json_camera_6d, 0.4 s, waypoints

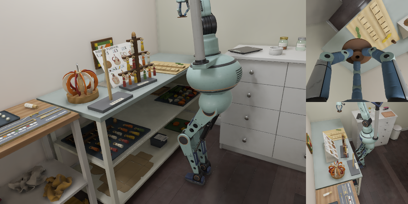R 233 -693 1792, 6 90 43, -97 -5 24, 24, tips 0 -18 146, 18 11 146, -19 11 146. Base. Camera 1283, -7 -91 -40
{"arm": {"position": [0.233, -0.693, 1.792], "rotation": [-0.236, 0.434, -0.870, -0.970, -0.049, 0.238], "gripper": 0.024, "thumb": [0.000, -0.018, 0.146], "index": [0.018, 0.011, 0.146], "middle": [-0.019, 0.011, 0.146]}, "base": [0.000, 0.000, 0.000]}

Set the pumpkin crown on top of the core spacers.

{"arm": {"position": [0.232, -0.693, 1.791], "rotation": [-0.236, 0.435, -0.869, -0.970, -0.049, 0.239], "gripper": 0.010, "thumb": [0.000, -0.007, 0.140], "index": [0.002, 0.003, 0.139], "middle": [-0.003, 0.002, 0.138]}, "base": [0.000, 0.060, 0.000]}
